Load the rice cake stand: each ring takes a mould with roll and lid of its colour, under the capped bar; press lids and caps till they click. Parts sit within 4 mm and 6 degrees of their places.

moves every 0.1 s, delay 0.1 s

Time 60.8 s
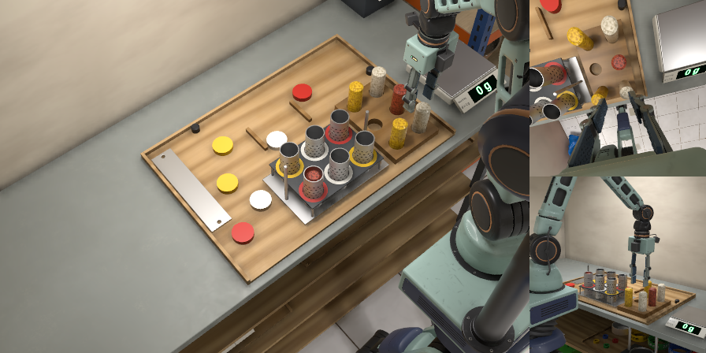C556 R571782494500600500579501561049e583657425

R507505504
R501501501
hold
hold
R500505500
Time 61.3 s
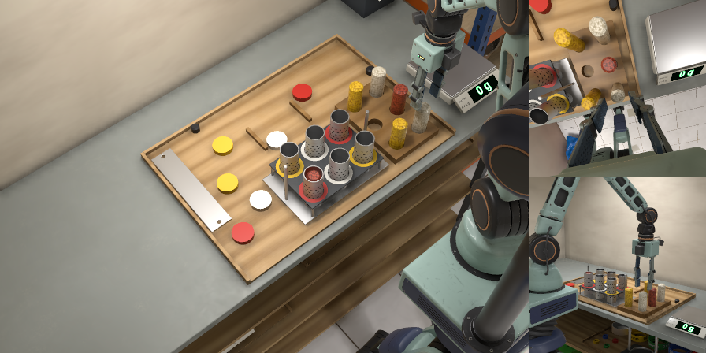C556 R574784496500600500579500561049e585658429

R500510500
R500513500
R500512500
R500510500
R500507500
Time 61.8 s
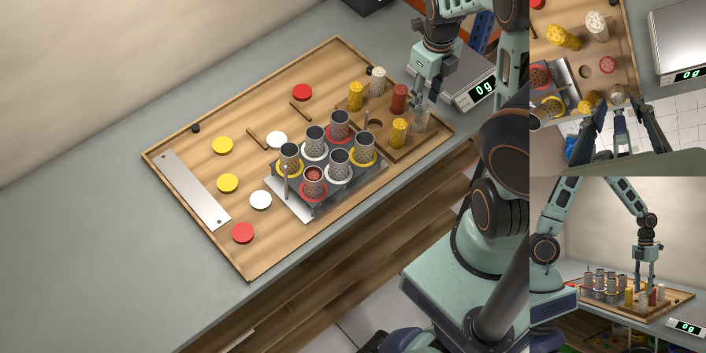C556 R574789496500600500579500561049e584659432

R500504500
hold
hold
R500499500500500500483
hold
R500500500
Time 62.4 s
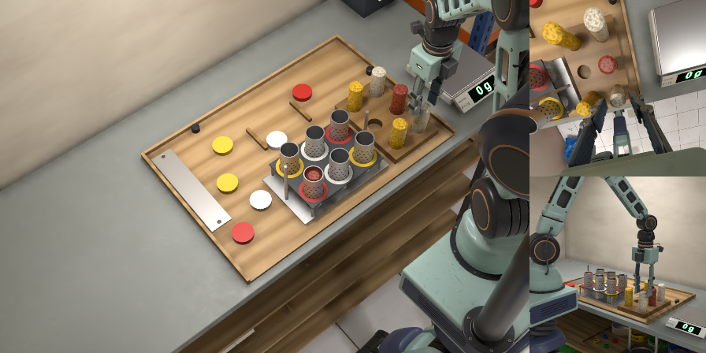C556 R574790496500600500579500561049e584660433

hold
hold
hold
R500493500
R499484500
R499474500
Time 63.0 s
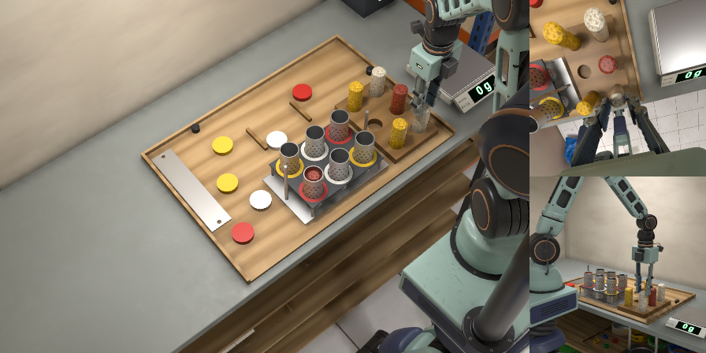C556 R574789496500600500579500561034e584659432

R498466499
R494457496
R488451492
R480454485
R471460480
